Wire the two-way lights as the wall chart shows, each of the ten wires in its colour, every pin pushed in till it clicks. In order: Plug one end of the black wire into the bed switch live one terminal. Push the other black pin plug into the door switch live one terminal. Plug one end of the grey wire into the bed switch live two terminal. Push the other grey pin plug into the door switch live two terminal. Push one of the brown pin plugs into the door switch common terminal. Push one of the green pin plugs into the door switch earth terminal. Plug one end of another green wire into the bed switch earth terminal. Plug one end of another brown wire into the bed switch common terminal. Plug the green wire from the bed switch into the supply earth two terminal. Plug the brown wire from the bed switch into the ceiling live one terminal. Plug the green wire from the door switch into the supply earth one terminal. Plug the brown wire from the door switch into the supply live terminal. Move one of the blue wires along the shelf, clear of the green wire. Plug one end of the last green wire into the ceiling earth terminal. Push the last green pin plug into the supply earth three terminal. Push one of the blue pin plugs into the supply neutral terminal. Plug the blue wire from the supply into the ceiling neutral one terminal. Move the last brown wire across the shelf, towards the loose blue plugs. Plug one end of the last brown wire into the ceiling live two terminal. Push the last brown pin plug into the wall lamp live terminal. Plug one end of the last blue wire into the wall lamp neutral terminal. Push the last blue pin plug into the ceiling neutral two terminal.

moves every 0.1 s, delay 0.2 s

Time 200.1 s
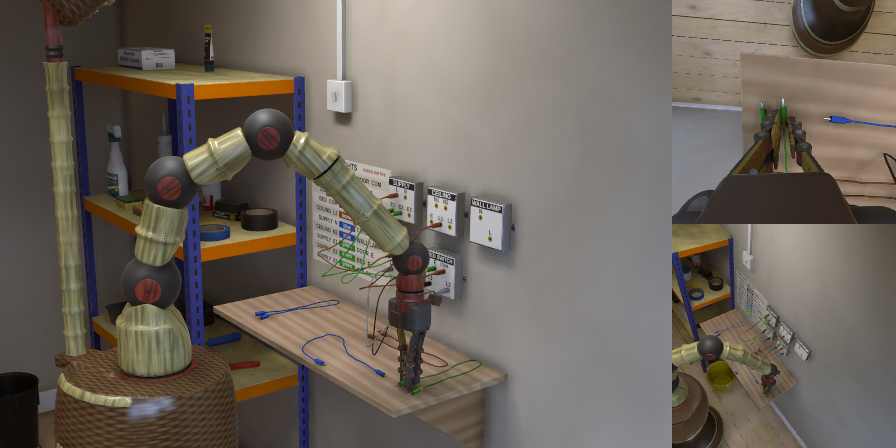C514 R541703730498600498433500574010e464565723

R498448500500486501500
R499451500499476501500
R499453499499467501500
R499453499499463501500
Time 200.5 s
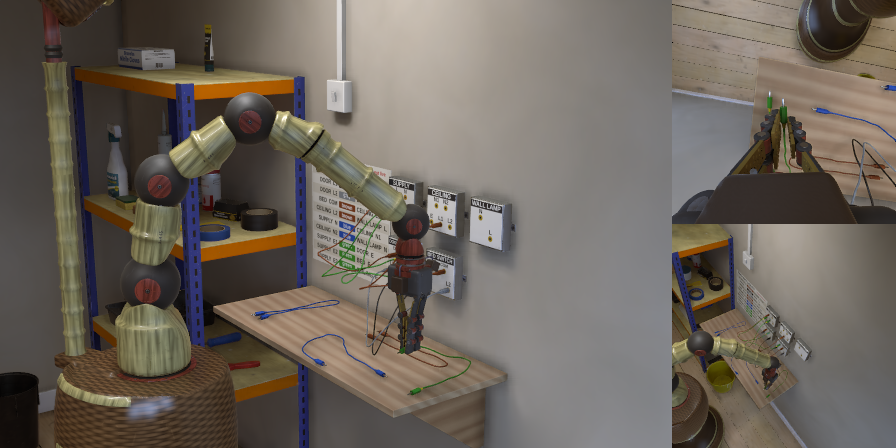C514 R541682731499600498423500564010e455556722

R499452500500462501500
R498453502500462500500
R499454505499462500500
R499456511499461500500
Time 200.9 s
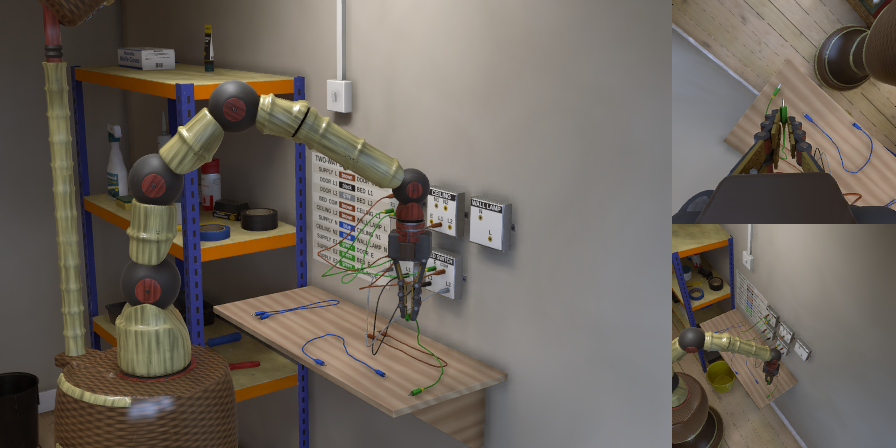C514 R541663731500600497401500514010e447550722

R500459516499461501500
R500462522500461501500
R500463527500461500500
R500465531500461500500
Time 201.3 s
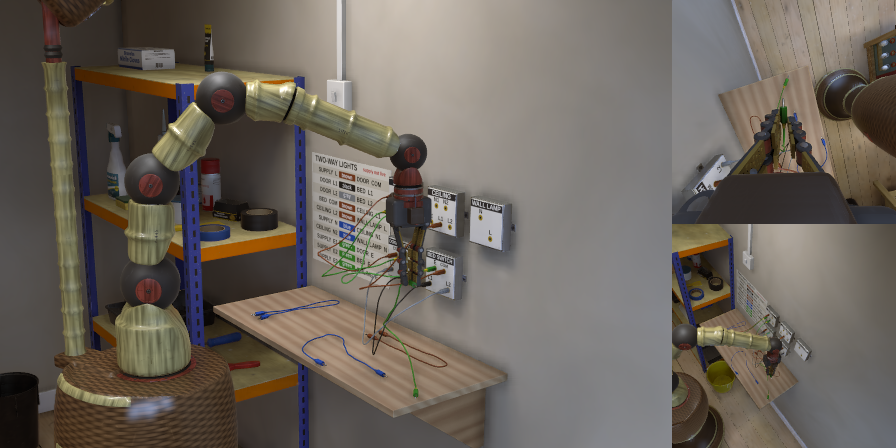C514 R542645736501600497409500459010e441546722

R500466532500462500500
R500469533500462500500
R500472535500462500500
R500475537500462500500
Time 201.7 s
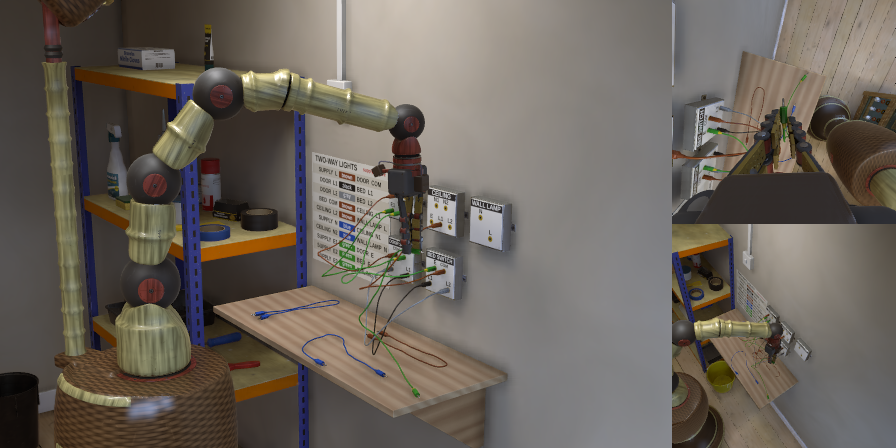C514 R542631749503600498446500416010e439544726

R500480539500461500500
R500485542500461500500
R500489543500462500500
R502494544501463499500
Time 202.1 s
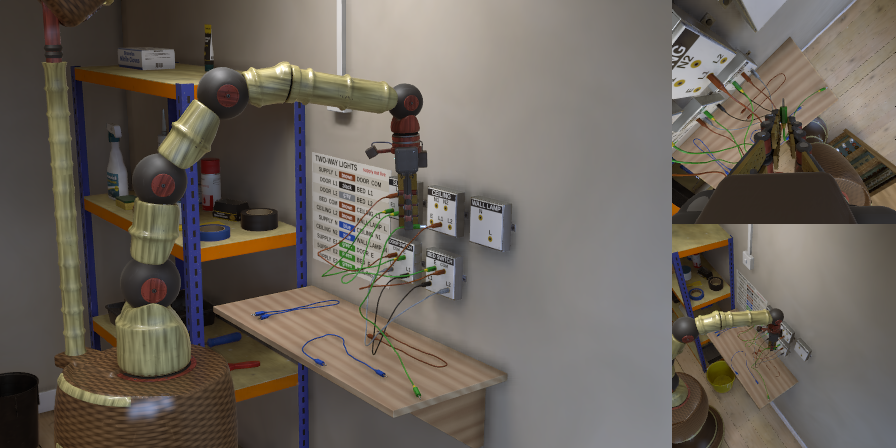C514 R543622766504600500501500400010e440544730

R503499542501466500500
R508509535501475500500
R513519528501484499500
R513520517
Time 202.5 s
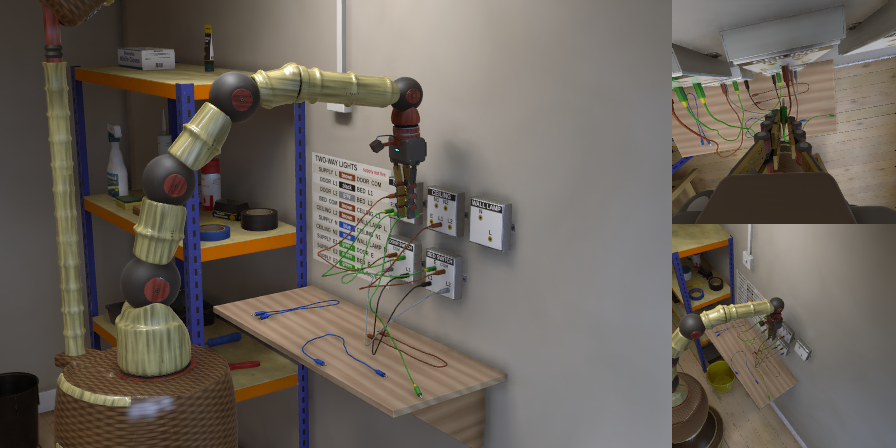C514 R544621784503600502550500413010e446547737

R509514509500498499500
R503505502
hold
hold
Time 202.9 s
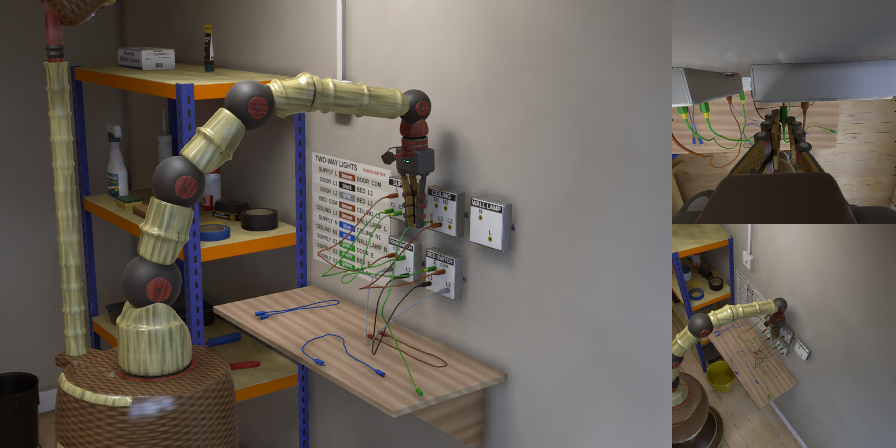C514 R550629791503600502558500419010e452551742

hold
hold
R499499500
hold
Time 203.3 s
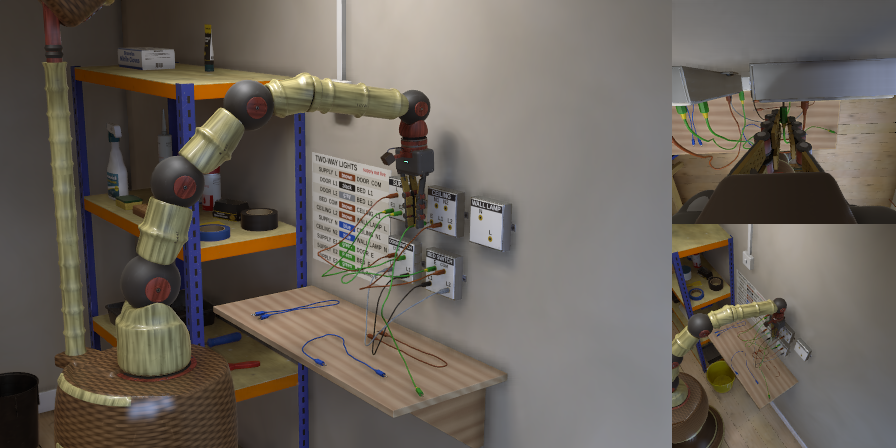C514 R550629791504600502558500419010e452551742

R499498500
R500497502501499500500
R502498503500498500500
R503498503500499500500
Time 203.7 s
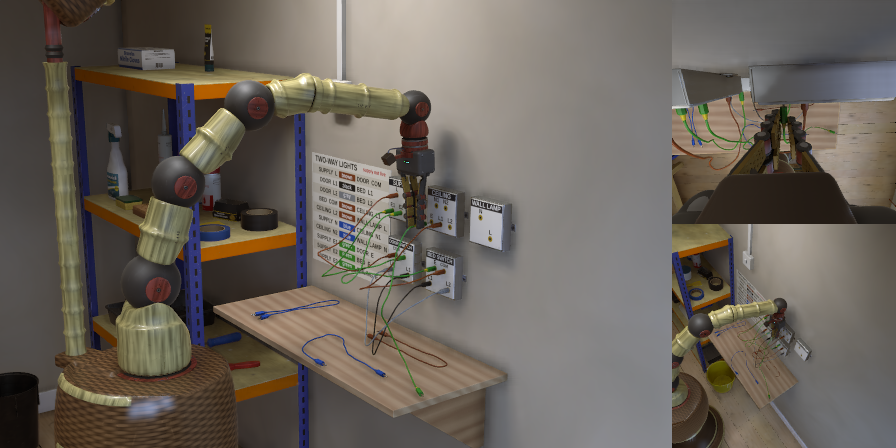C514 R550629791504600502558500419010e453552742

R502498502
R501498501
R500497501
R500496501
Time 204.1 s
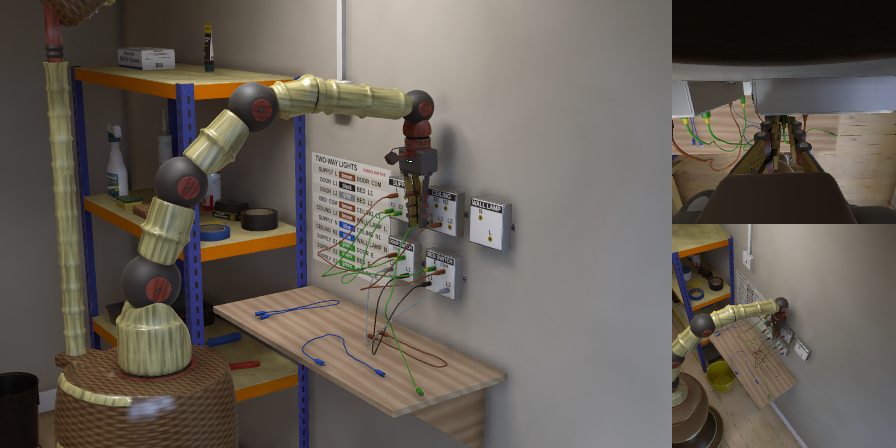C514 R552629792503600503559500420010e454553743

R500495501
R500493501
hold
R501496501
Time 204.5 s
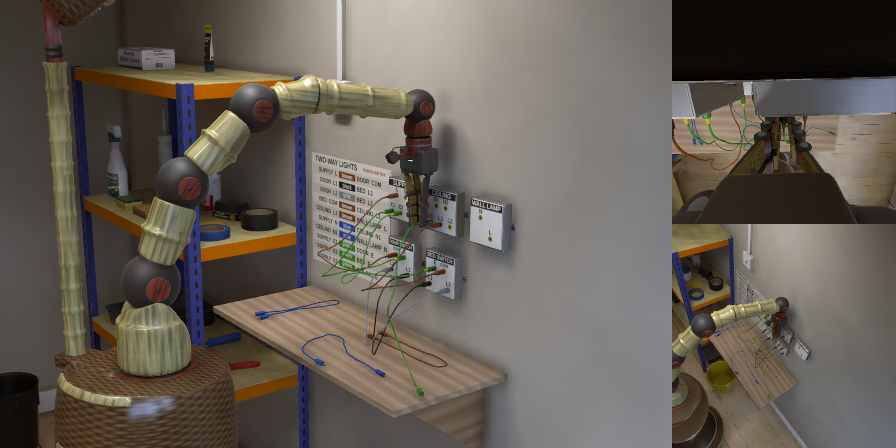C514 R552628793503600502559500420010e455553744

R501498502
R503499503
R504499504
R505499504
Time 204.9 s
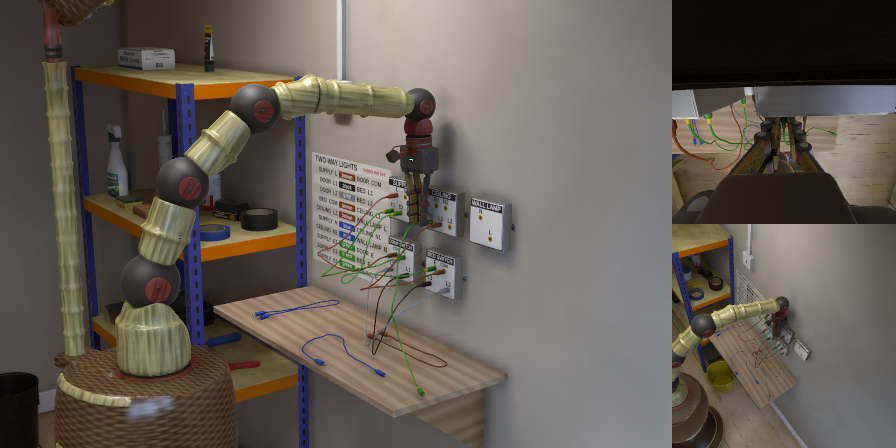C514 R552628793503600502559500419011e456554744

R505499504
R506499505
R508499506
R510499507
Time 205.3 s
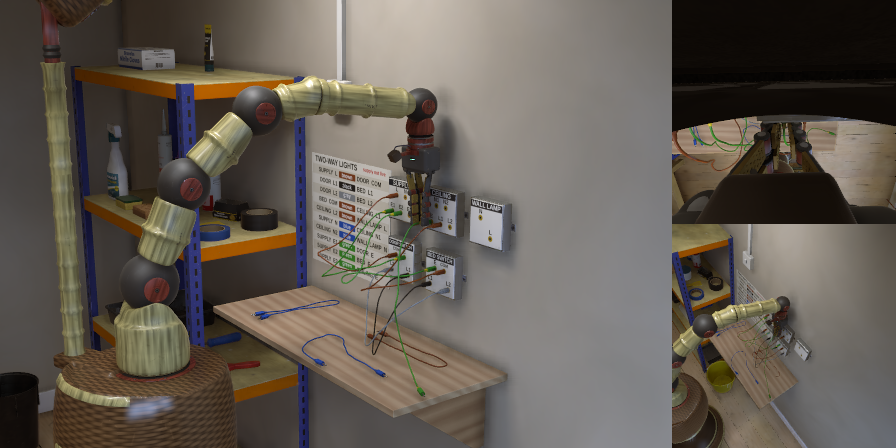C514 R553628793502600502559500420011e458555745

R509499507
R507498505
R503498502
R499498500
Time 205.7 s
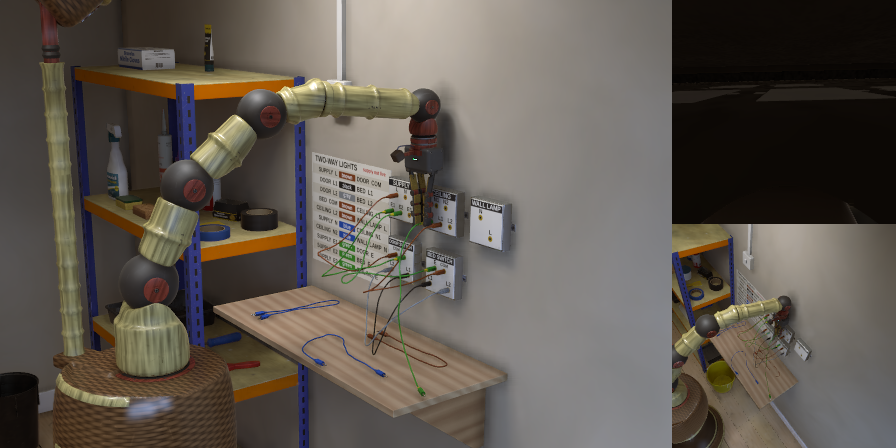C514 R554628795501600501559500420011e460557747

R497498498
R496498498
hold
hold
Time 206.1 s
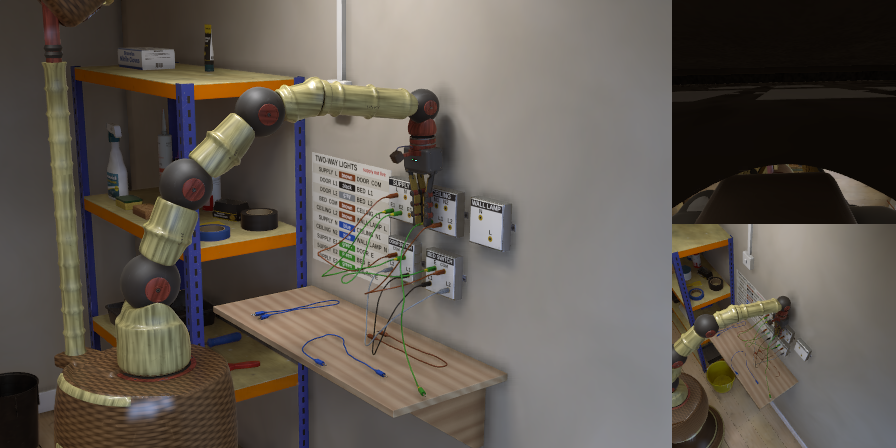C514 R554628795503600502559500420011e458556746

hold
hold
hold
hold
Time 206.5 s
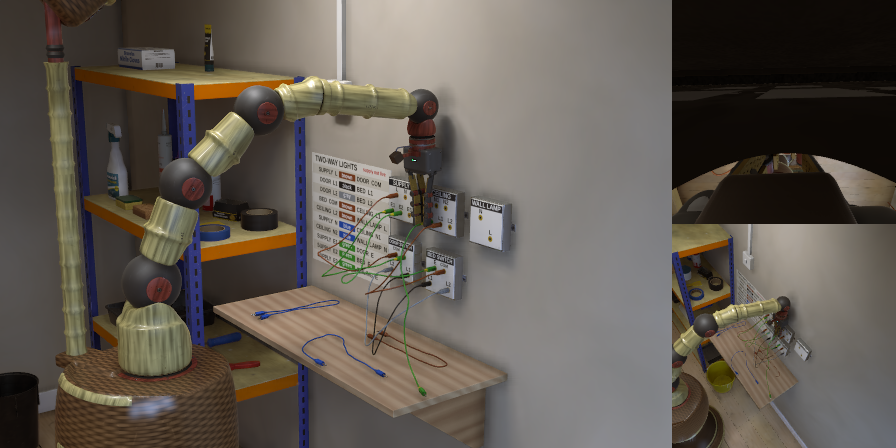C514 R554628795504600503559500420011e457555745

hold
hold
hold
hold
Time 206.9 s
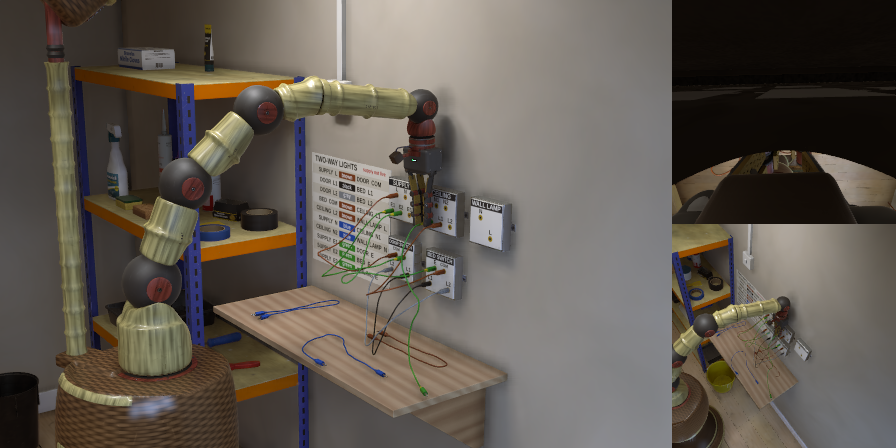C514 R554628795504600503559500420011e457554745

hold
hold
hold
hold
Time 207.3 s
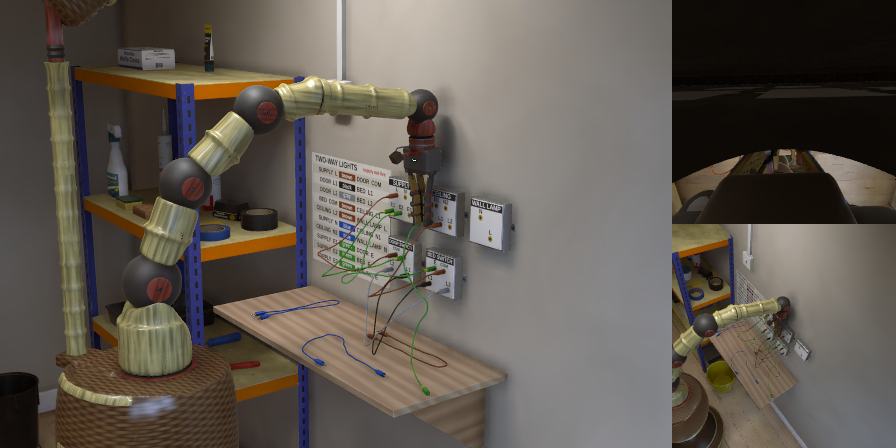C514 R554628795504600503559500420011e457554745

hold
hold
hold
hold
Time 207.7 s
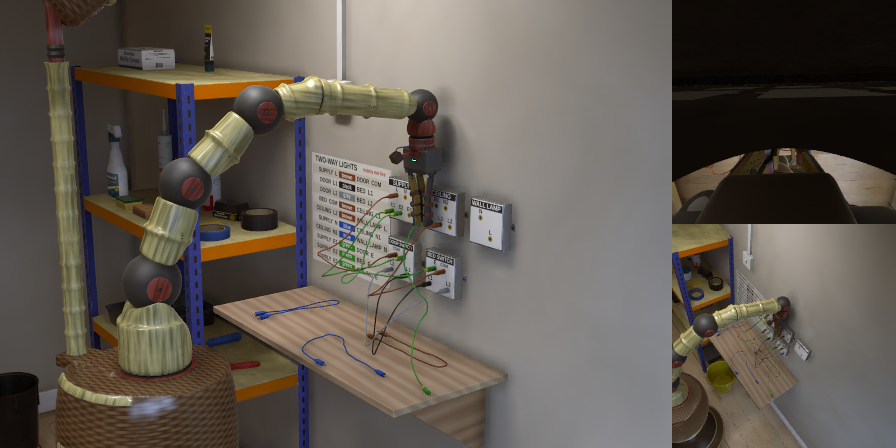C514 R554628795504600503559500420011e456554745

hold
hold
hold
hold
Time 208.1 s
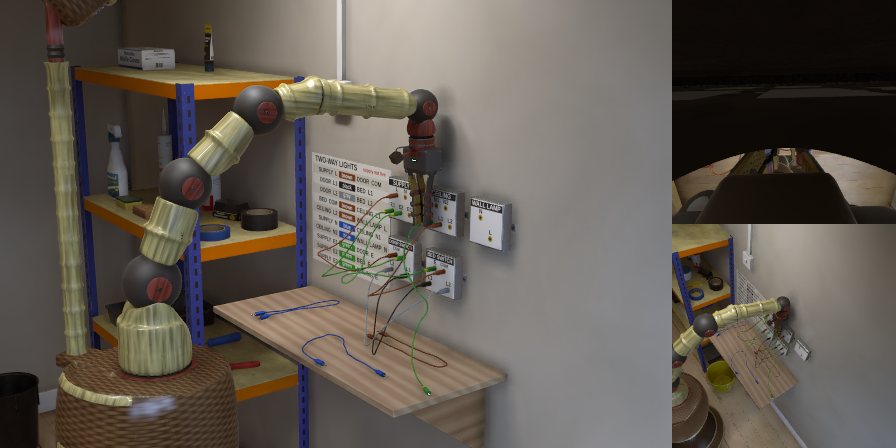C514 R554628795504600503559500420011e456554745

R497497498500500500511
hold
hold
hold
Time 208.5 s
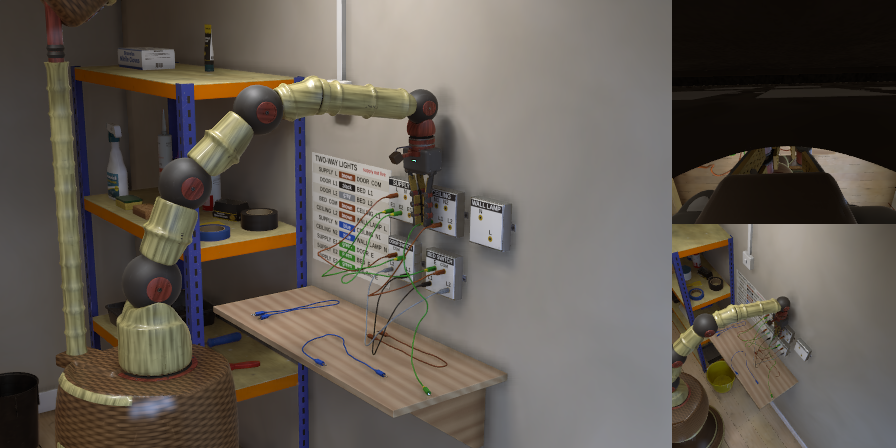C514 R554628795504600503559500420011e456554745

R498498500
hold
R497497499
R492492495
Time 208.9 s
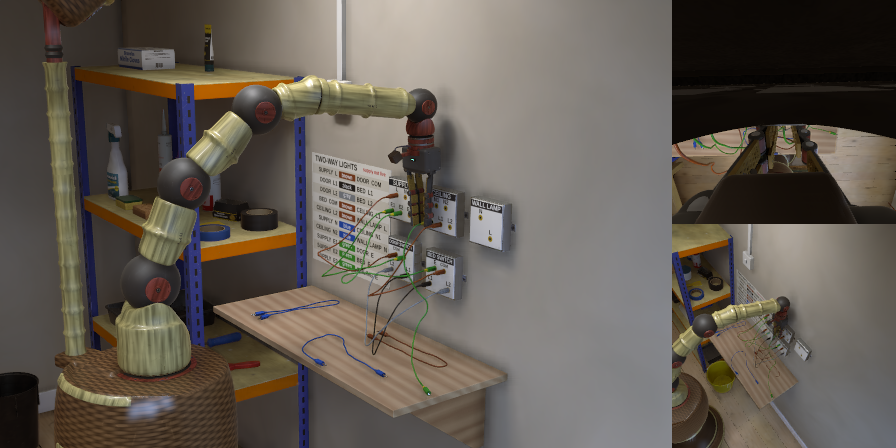C514 R554628794504600503559500420022e457554745

R484485489500504500500
R474478482500510500500
R472478474500517500509
R478487464500522501500
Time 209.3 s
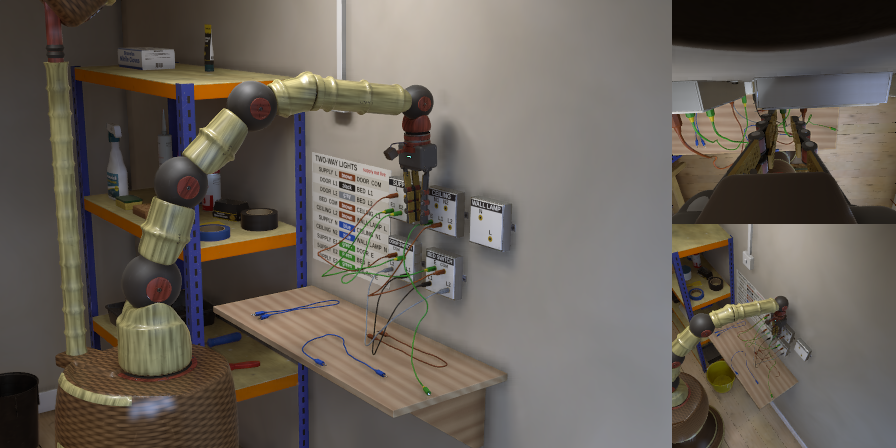C514 R550625791504600503556500417022e453552743

R489499455500525501500
R500509448500527501500
R505515445499528501500
R506520445499528501500
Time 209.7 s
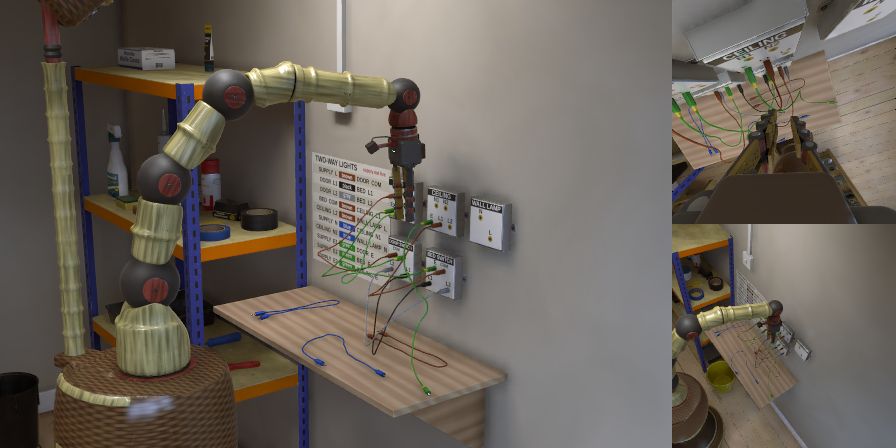C514 R543621775504600502526501403022e443545735

R505524448500527500500
R504531453500528500500
R503538458499528500500
R503545464499527500500
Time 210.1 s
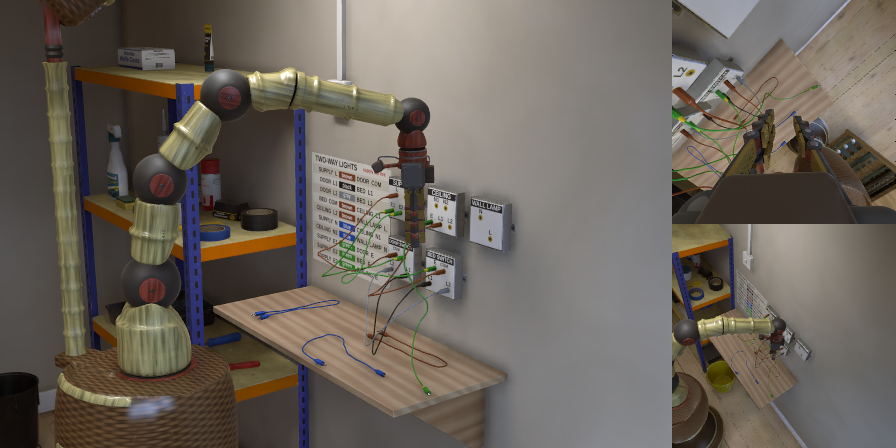C514 R546631752504600501485501401031e442545728

R503548468500527500500
R502549470500527500500
R502550471499527500500
R502551471499527500500
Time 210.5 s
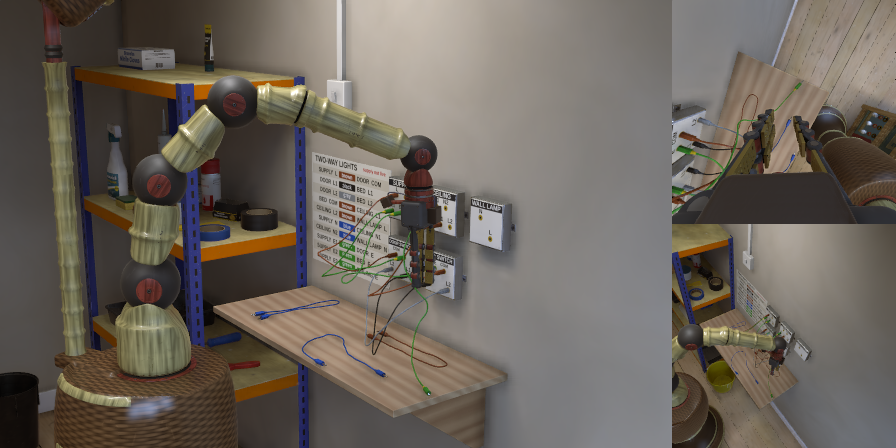C514 R548651737502600499447501416031e447548724

R502552477500527499500
R500553486500526499500
R498552494500525499500
R499548499500522499500
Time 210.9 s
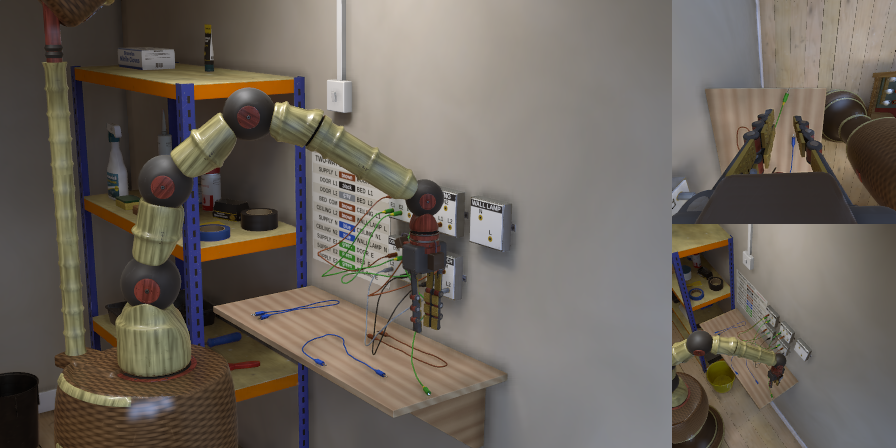C514 R549674726501600498418500443031e455554721

R499538501500518499500
R498526501500512500500
R499513501500507499500
hold
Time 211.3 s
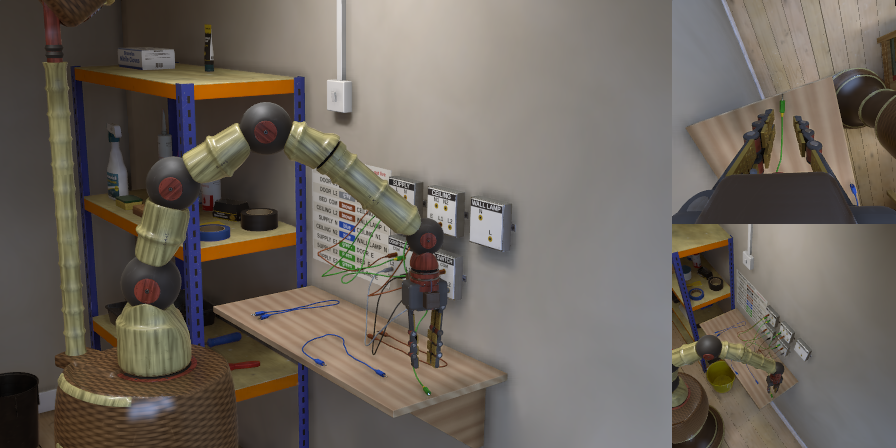C514 R549693725500600497404499471031e463561721

hold
hold
hold
R499506500500500500488
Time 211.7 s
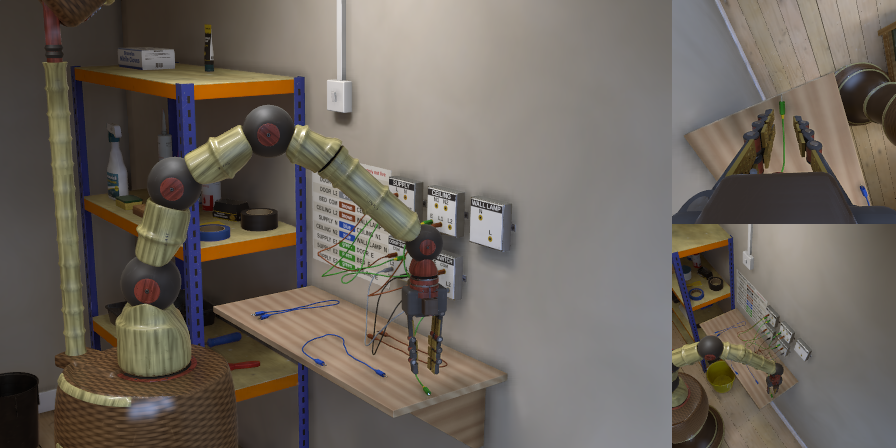C514 R549695725501600497403500475031e465563721

R500514500
R500522501
R501524501
R500520501
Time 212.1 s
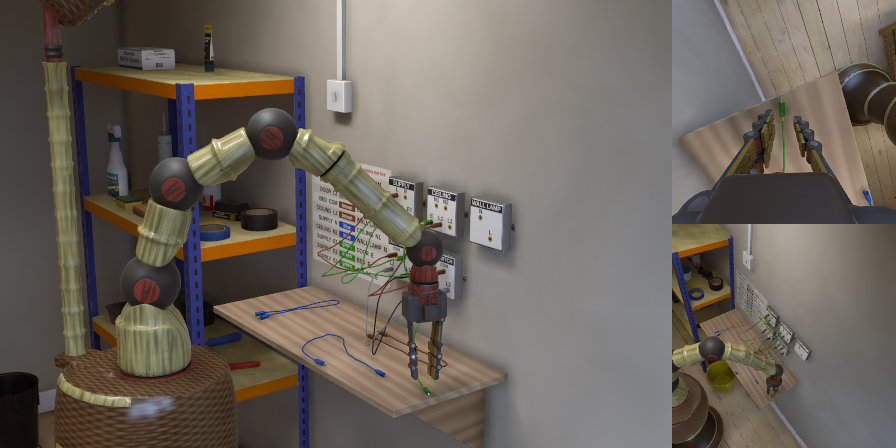C514 R550700726500600497403500475031e466564721

R499512500
Re503509499
hold
R497502499500500500481
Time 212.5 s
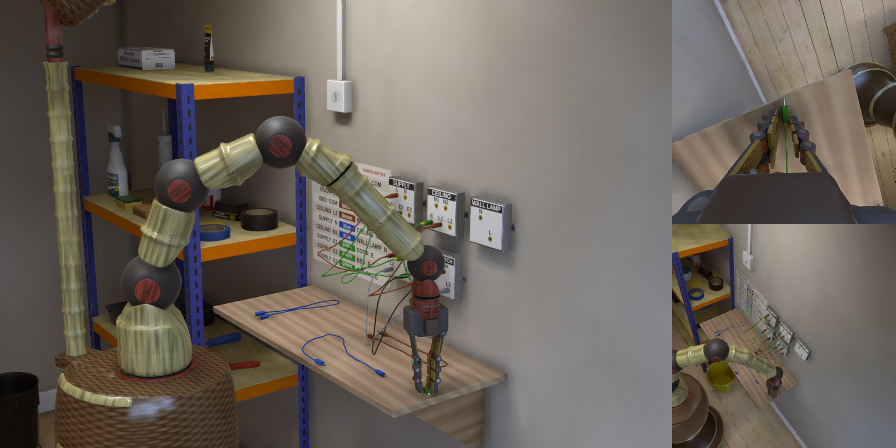C514 R550707726501600497403500475018e470568722

hold
hold
hold
hold
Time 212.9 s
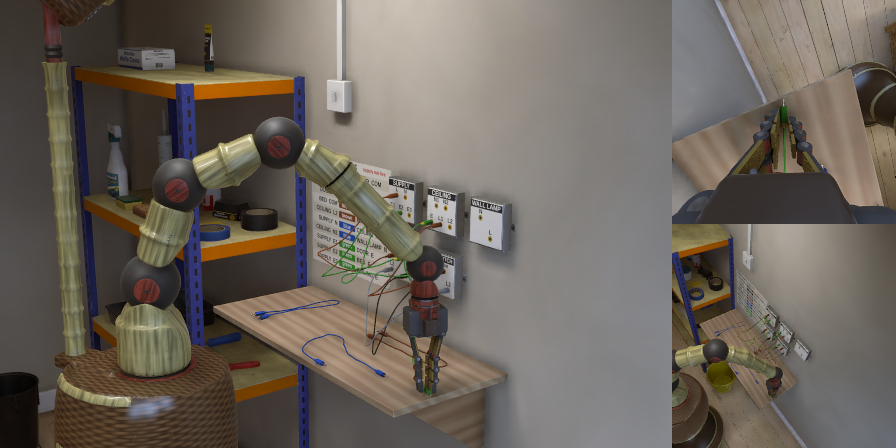C514 R550707726501600498403500475012e470569721

hold
hold
hold
R497494500
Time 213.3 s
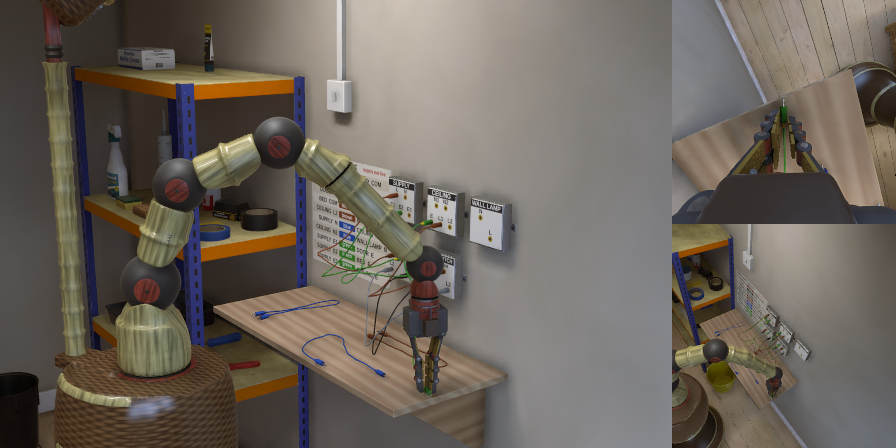C514 R550707726501600498403501475011e470569721

R497484501
R498467502500495500500
R498453502499489500500
R498443501498483500500
R498439501498478500500
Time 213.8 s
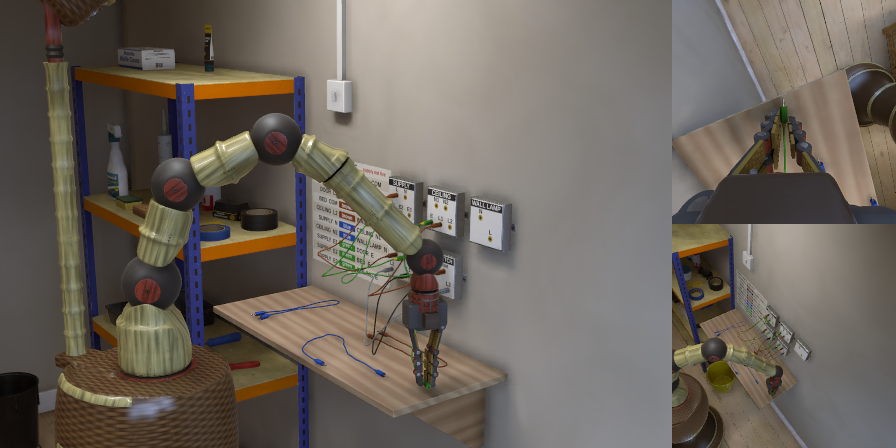C514 R550701726501600498404500472011e467566722

R498438505498476500500
R497439509498476499500
R495441516498475499500
R493443522498475499500
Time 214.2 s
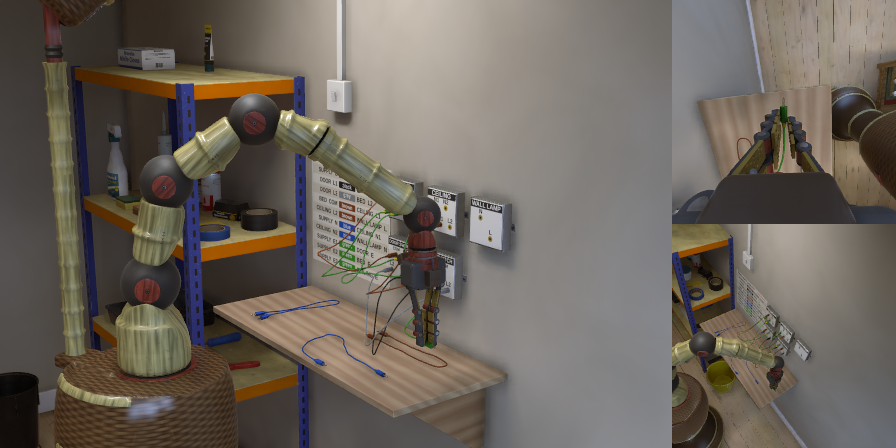C514 R549677727503600496416500445011e456556722

R492445527499476499500
R492446530499476499500
R491448532499476499500
R491450534499476499500
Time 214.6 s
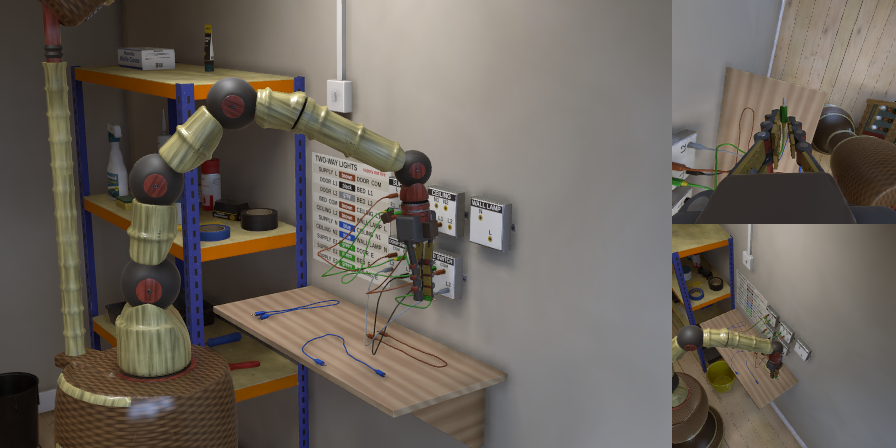C514 R547653736507600495441500419011e445548724

R490454538500475498500
R488459543500475498500
R486466548500475498500
R486473552500475498500
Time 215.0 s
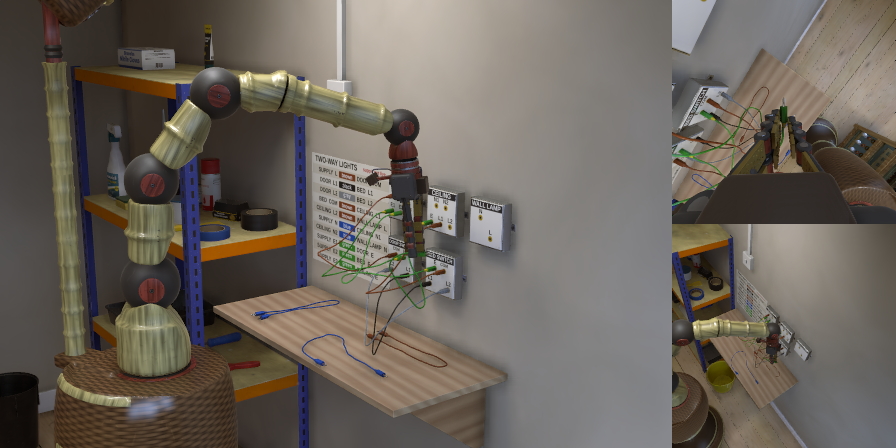C514 R544633751511599497474500403011e436543726

R486478554501475498500
R485481555501476499500
R485482556501476499500
R485482555501476498500
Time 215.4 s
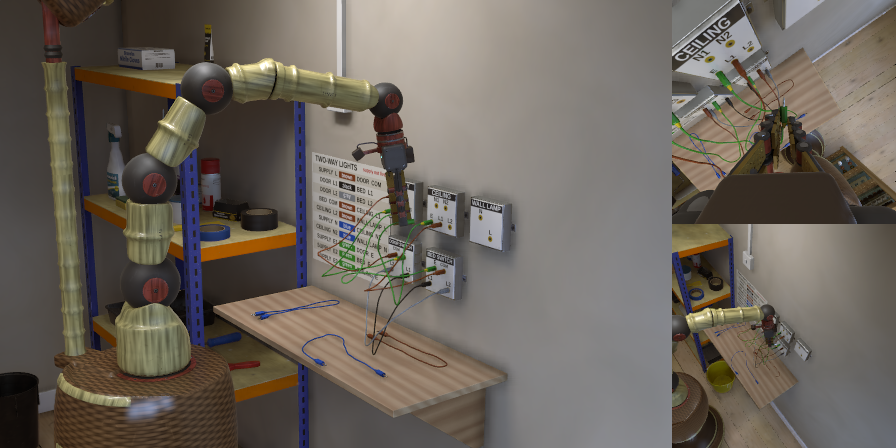C514 R538621773515599501511499401011e432541730

R485484550502479498500
R487489542502481499500
R493504528502483499500
R499521516502485499500
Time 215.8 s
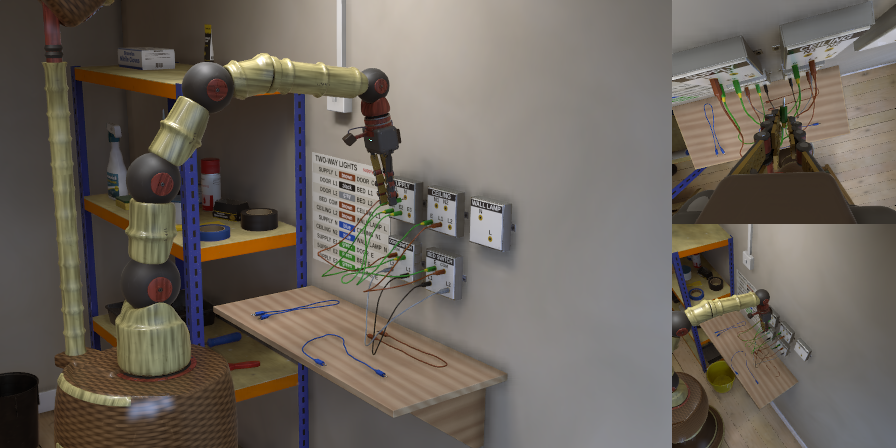C514 R532614796516599507543499410011e432541736

R507530510501491499500
R514530509501496500500
R514524508
R510516506
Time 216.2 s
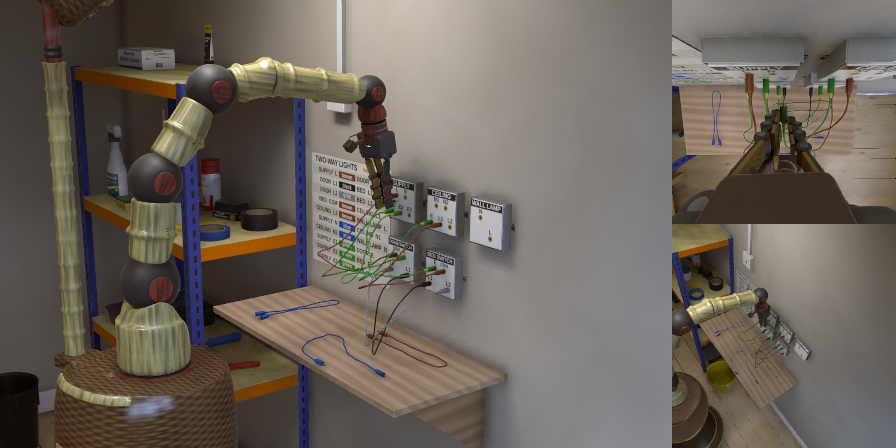C514 R532621805515598512561500421011e434543739

R503506502
hold
R498497499500500499500
hold
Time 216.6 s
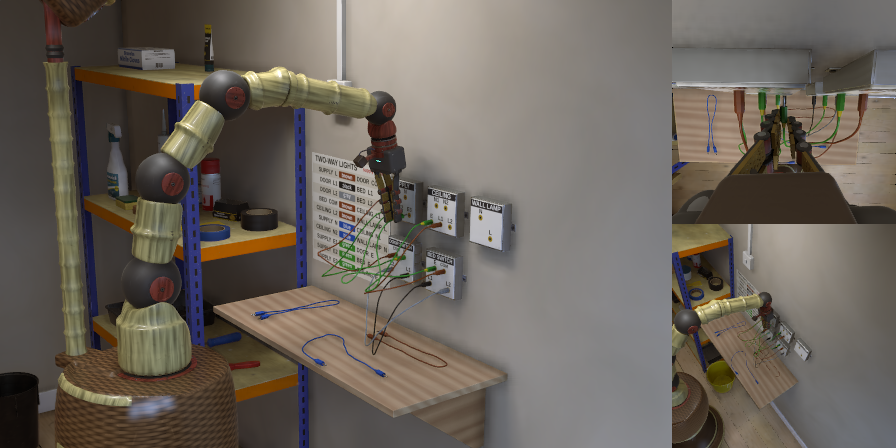C514 R537629808514598512562501422011e439546742

R499499500
hold
hold
hold
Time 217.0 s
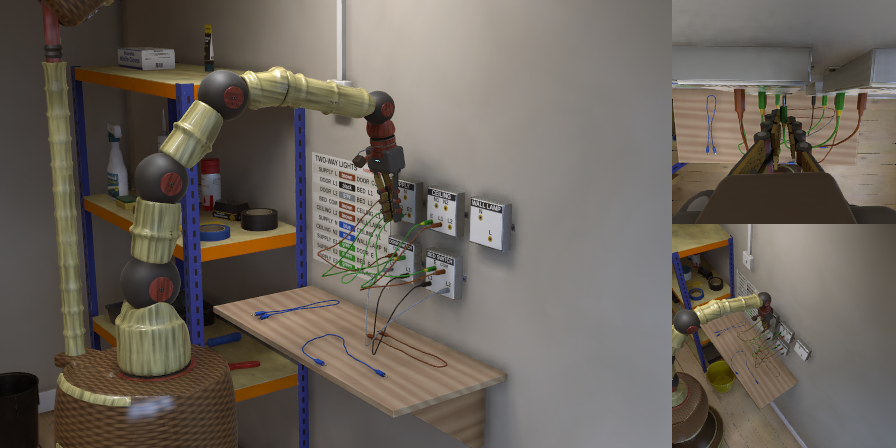C514 R537629808515598512562500422011e439546742

hold
hold
R498498499498501502500
R497498499496501505500
